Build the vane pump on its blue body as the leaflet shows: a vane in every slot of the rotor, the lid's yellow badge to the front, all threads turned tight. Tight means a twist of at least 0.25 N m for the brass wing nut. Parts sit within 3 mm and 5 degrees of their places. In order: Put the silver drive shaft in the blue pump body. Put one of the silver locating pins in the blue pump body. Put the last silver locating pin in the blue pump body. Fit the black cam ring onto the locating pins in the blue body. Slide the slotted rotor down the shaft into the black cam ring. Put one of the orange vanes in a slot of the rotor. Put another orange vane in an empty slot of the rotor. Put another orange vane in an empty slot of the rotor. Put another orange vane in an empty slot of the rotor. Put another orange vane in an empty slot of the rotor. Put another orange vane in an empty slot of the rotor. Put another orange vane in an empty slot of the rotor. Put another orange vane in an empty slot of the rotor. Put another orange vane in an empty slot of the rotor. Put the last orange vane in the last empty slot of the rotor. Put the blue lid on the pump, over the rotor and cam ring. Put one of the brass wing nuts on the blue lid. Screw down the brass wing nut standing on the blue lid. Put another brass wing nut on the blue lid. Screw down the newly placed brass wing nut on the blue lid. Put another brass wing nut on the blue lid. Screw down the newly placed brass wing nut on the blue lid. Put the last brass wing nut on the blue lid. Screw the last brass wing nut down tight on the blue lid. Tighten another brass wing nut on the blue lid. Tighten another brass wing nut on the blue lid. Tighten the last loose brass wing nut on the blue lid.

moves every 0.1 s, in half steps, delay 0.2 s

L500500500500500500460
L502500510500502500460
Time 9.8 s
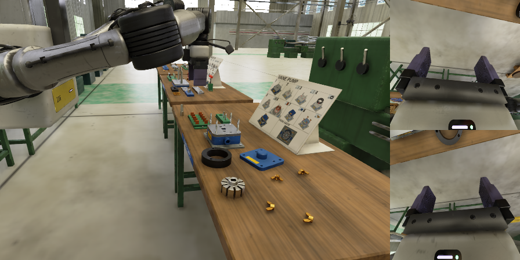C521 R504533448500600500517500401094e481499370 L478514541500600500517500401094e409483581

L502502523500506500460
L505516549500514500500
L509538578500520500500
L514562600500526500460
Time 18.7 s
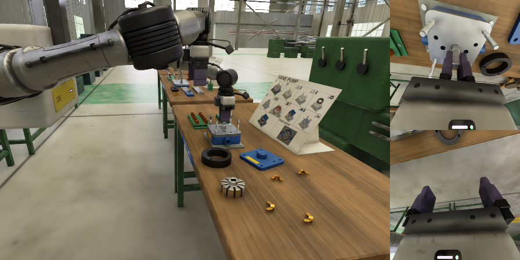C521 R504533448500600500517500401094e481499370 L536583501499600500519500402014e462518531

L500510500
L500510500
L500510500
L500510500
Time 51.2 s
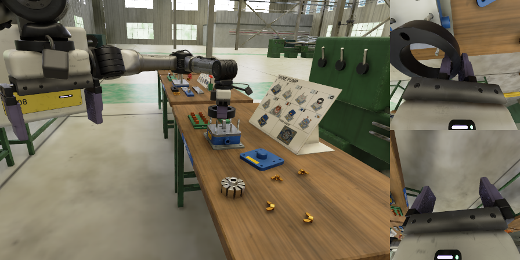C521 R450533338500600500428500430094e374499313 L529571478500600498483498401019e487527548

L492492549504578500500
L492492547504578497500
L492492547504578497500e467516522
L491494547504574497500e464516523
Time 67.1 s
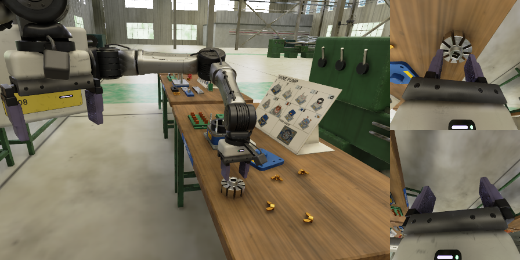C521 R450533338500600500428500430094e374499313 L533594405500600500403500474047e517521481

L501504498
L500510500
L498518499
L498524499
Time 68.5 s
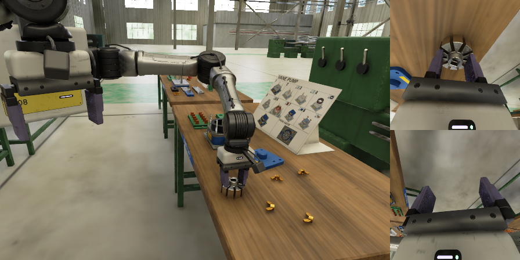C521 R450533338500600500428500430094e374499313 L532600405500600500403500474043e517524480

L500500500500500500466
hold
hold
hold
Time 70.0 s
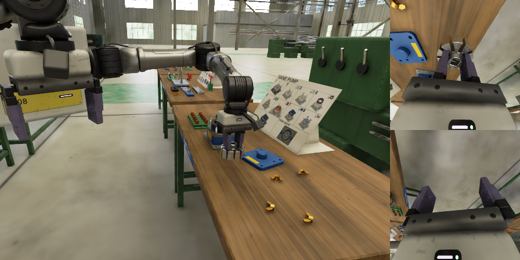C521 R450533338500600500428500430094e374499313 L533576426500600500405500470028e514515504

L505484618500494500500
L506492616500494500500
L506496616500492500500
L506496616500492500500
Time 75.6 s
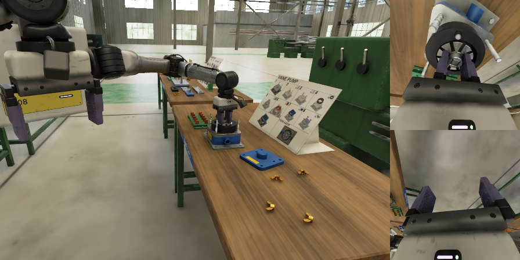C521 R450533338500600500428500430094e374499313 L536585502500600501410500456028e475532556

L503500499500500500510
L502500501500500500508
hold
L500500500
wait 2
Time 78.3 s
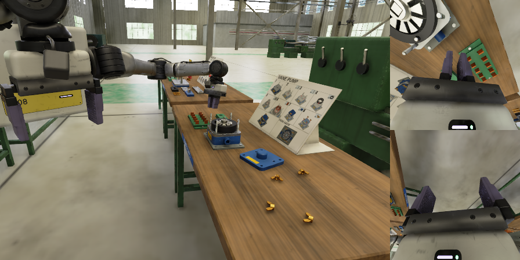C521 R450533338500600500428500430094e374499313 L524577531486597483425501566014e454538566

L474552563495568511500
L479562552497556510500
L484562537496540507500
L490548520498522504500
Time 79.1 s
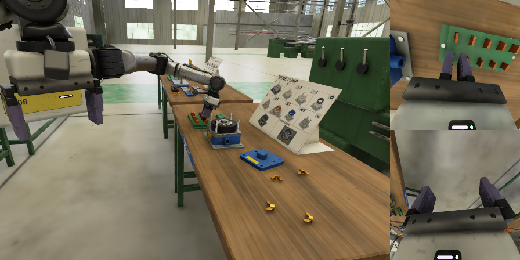C521 R450533338500600500428500430094e374499313 L516595549466594493481501598014e454531567

hold
hold
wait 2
L501508498
L501516498501498498500
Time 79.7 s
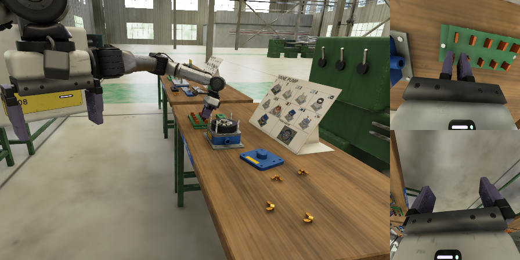C521 R450533338500600500428500430094e374499313 L517595549466594493482501598014e454531567

L501518498
L499516497
L501510498502500501500
L501504498
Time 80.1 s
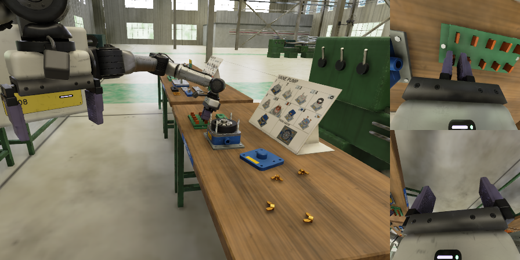C521 R450533338500600500428500430094e374499313 L517598548467594493481501598014e455531566

hold
L500500500500500500486
hold
hold
hold
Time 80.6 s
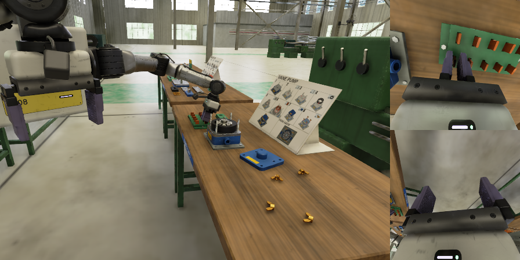C521 R450533338500600500428500430094e374499313 L517599548467594494481500598014e456531566

hold
hold
hold
hold
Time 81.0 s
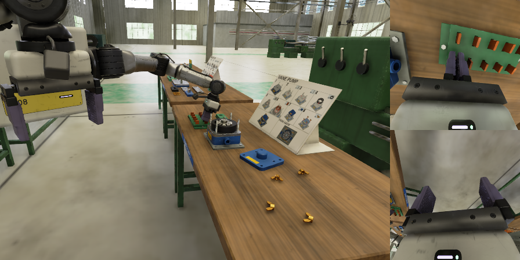C521 R450533338500600500428500430094e374499313 L517599548467594494481500598004e456531566

L500488500
L500474500
L501452494500502500500e489498504
L503434484500504500500
L509420462500508500500
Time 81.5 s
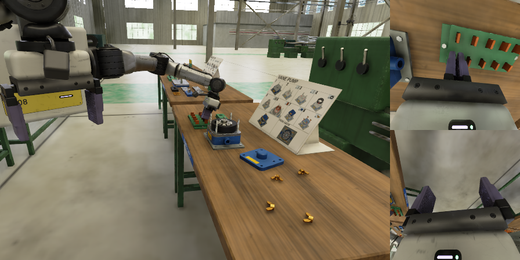C521 R450533338500600500428500430094e374499313 L517595548467594494481500598004e455530567

L515416438500512500500e528458493
L522420413499516502500e545446486
L524432396499520502500e561464476
L526454388499522502500
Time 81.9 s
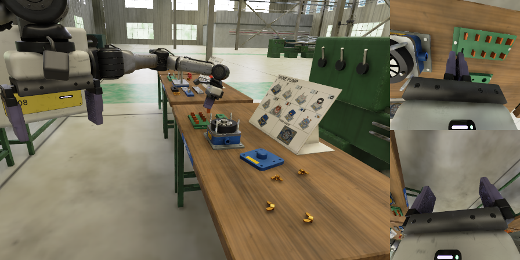C521 R450533338500600500428500431094e374499313 L519578538467594497488499599004e456526566

L525478390499522502500
L522492400498520499500
L521500412498518499500
L515516438500512500500
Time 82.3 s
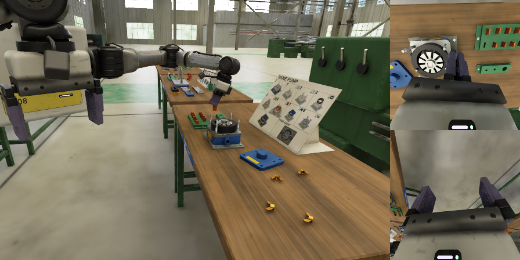C521 R450533338500600500428500430094e374499313 L525569512466594502506500600004e474521558

L509530462500506500500
L503534486
L499530497
L500518500
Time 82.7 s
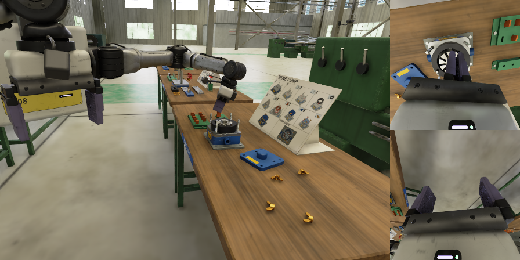C521 R450533338500600500428500430094e374499313 L528573502466594504512500599004e480521553

L500506500500502500500
hold
hold
hold
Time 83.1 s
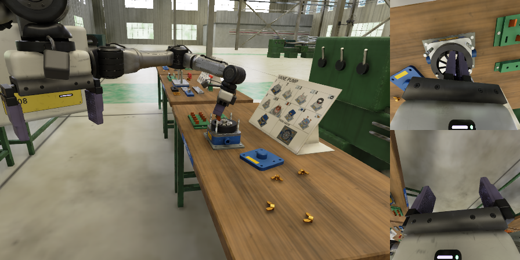C521 R450533338500600500428500430094e374499313 L527576502466594504513500599004e481521553

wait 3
L500502500
L500506500497498501500
L497508501
L497508501
L500508500
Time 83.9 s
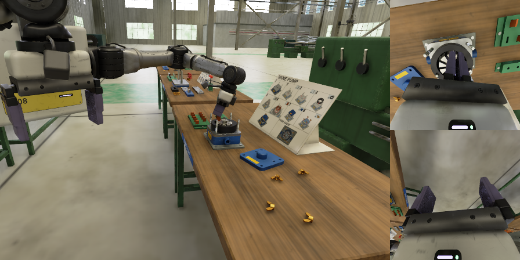C521 R450533338500600500428500430094e374499313 L527577502466594503512501599004e481521553

L502508501
L502510501
L500512500
L500510500
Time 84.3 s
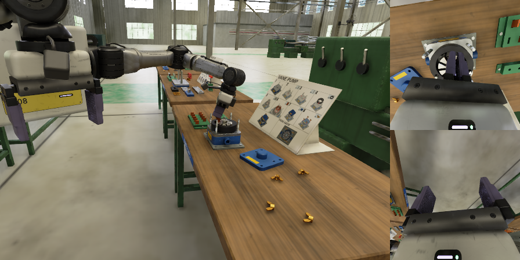C521 R450533338500600500428500430094e374499313 L527579503466594503512501599004e481521553

L503510499
L503510499e504506500
L503510499e501506498
L503506499e502504501
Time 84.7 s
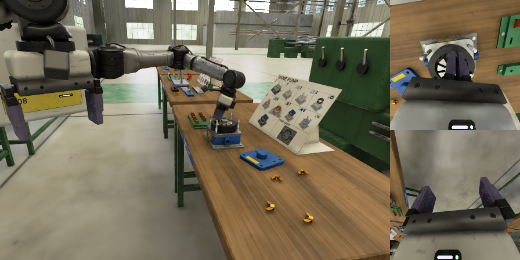C521 R450533338500600500428500430094e374499313 L527582503466594503512501599004e482521552

L503504499
hold
hold
hold
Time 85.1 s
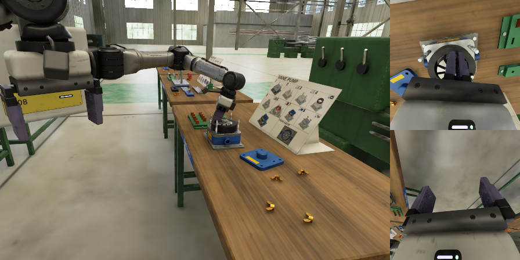C521 R450533338500600500428500430094e374499313 L527583502466594503512501599004e482522552

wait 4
L502500501500500500510
L502500501500500500509
hold
hold
L501498498
hold
hold
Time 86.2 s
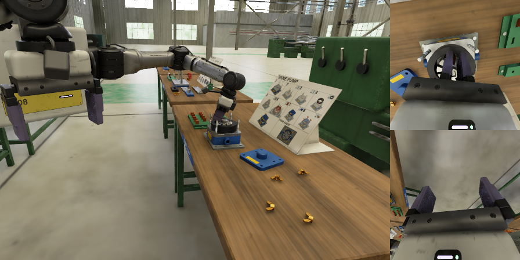C521 R450533338500600500428500430094e374499313 L528583502466594503512501599013e482522552

hold
L501480503
L500462504
L492460516500496500500
L482472533500492500500
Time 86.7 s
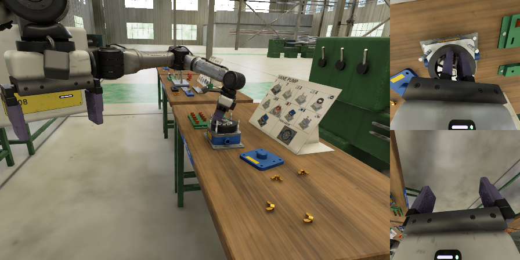C521 R450533338500600500428500430094e374499313 L527580503466594503512501599013e481522553

L468486560500488500500
L458496582500484500500e429498545
L452502594500482500500e417500546
L448508597500482500500
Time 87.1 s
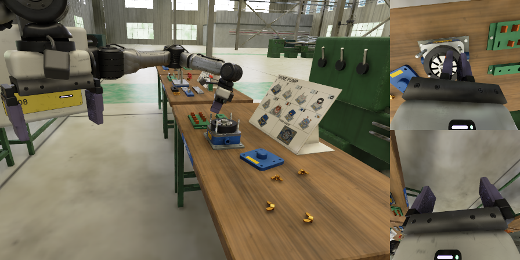C521 R450533338500600500428500430094e374499313 L524575510466594501506501600013e474521557

L448524597502480501500
L451542596502480501500e427498527
Re498502499 L457558584502484501500e439506519
L465570567500486500500e458512513
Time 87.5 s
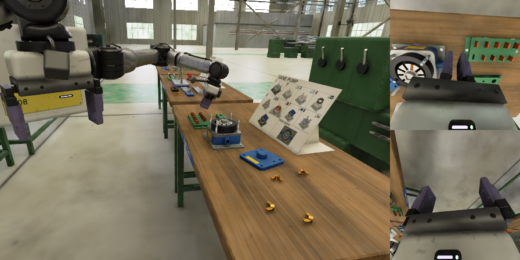C521 R450533338500600500428500430094e374499313 L513577530466594496492501600013e456519567

L480572541501492498500e481512506
L490568520501496498500e499514502
Re498502499 L497550505e508512497
L499530502e505510498
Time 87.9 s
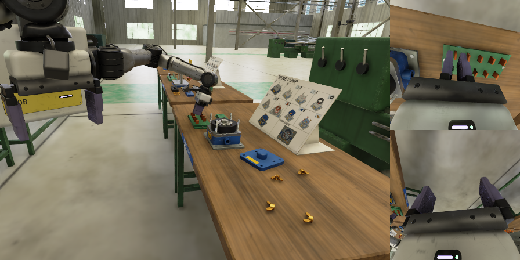C521 R450533338500600500428500430094e374499313 L505591545466594493482501598013e446522570

L500512500
L500504500
hold
hold
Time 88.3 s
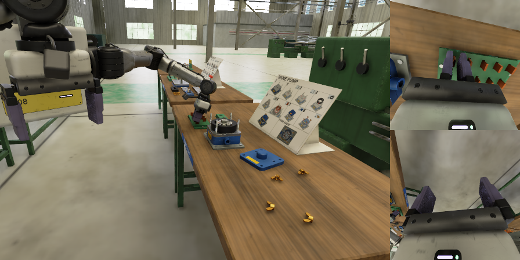C521 R450533338500600500428500430094e374499313 L505599546467594493481501598013e448524569

L500500500500500500487
hold
hold
hold
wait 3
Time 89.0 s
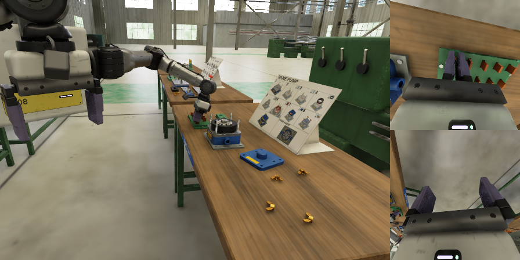C521 R450533338500600500428500430094e374499313 L505599546467594493481500598005e448524569

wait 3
L500486500
L501470498
L504448493500498500500
L510426480499496502500
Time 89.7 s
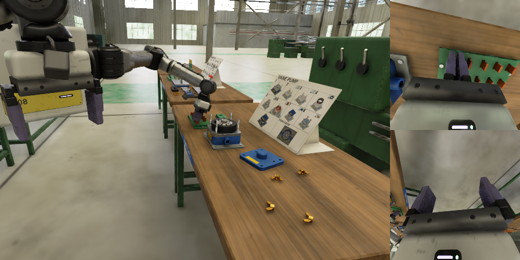C521 R450533338500600500428500430094e374499313 L505597546467594493481500598004e447523570

L522414455499492502500e513488495
L535412428502488501500e534492490
L544422406502484501500e555494482
L550436393499480502500e572500475
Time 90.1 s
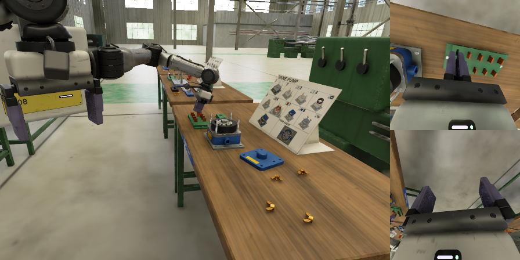C521 R450533338500600500428500430094e374500313 L508581539467594492477500597004e449520569

L553460388499478502500e579508470
L553482388500480500500
L550496393498482499500
L544502406498482499500
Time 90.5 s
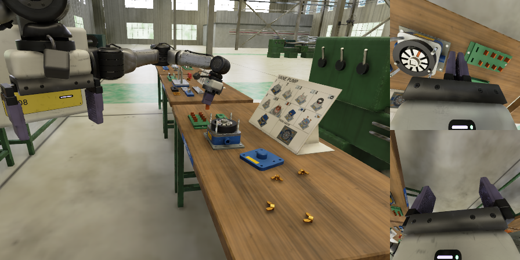C521 R450533338500600500428500430094e374499313 L518569520468594488465499594004e461520565

L531514431500486500500
L519528456500492500500
L509534482
L502532496
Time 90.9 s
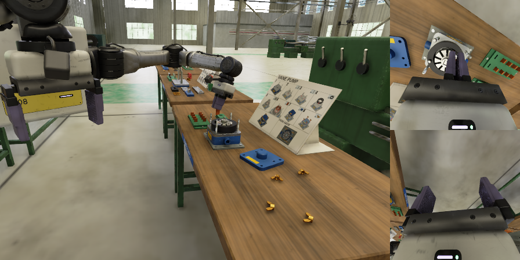C521 R450533338500600500428500430094e374499313 L527570499469594484453500588004e476520556

L499520502
hold
hold
hold
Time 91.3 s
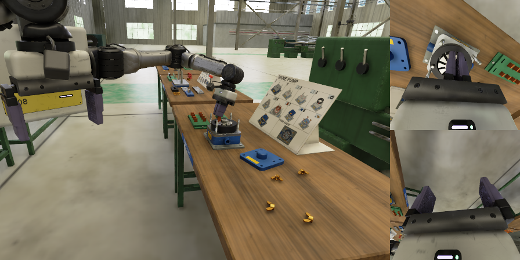C521 R450533338500600500428500430094e374499313 L528576497470594484452500588004e478520555

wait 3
L500502500
L500504500500498500500
L501506498
L501506498
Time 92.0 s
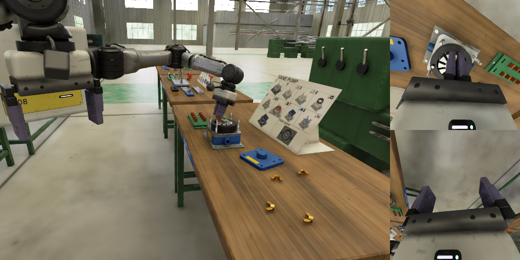C521 R450533338500600500428500430094e374499313 L528577497470594484452500588004e478520555

L500508500
L500508500
L500510500
L500510500
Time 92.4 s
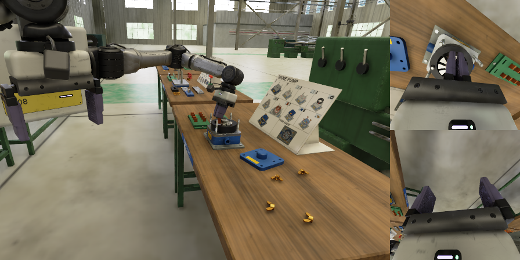C521 R450533338500600500428500430094e374499313 L528578497470594484451500587004e479520554

L502510501
L502510501
L502510501
L502510501
